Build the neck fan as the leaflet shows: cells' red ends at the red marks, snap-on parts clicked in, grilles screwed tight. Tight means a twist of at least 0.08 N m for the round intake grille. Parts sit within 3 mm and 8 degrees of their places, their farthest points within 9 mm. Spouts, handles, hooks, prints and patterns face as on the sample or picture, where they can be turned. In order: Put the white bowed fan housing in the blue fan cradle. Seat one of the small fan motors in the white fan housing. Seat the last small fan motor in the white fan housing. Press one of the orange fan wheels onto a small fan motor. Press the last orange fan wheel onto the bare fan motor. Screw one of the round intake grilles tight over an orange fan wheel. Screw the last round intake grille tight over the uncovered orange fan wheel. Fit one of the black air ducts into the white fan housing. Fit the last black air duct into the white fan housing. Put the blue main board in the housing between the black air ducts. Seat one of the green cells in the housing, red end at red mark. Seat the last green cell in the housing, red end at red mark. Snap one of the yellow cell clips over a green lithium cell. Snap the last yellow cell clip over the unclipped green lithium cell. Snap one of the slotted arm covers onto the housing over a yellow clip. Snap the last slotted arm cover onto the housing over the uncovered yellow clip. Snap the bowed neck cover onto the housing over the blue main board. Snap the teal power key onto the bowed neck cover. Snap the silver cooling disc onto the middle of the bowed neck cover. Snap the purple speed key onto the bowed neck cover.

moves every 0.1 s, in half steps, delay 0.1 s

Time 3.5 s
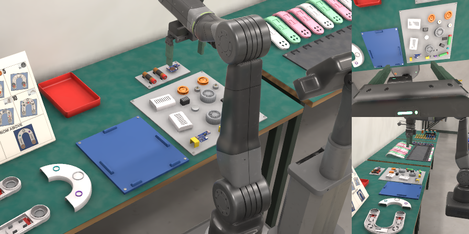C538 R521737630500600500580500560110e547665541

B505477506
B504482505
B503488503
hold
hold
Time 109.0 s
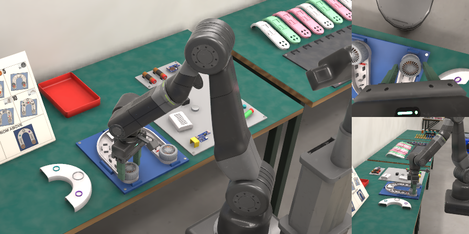C538 R482801571500600500446500416066e529669540

hold
hold
hold
R502500500500510502495
R502500500500528502500
R500500500500556500500
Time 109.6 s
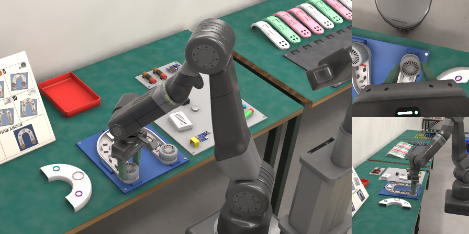C538 R482801571500600500441500419057e529669540

R500500502500586500500
R502500500500604500500
R502500500500610500500
R502500500500612500500
R502500500500612502500
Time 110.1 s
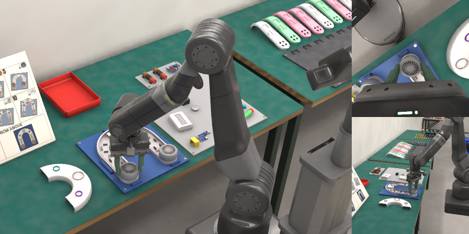C538 R482801571500600500400500492057e529669540

R502500502500610502500
R500500502500610500500
R500500500500612500500
R500500500500612502500
R502500500500610502500
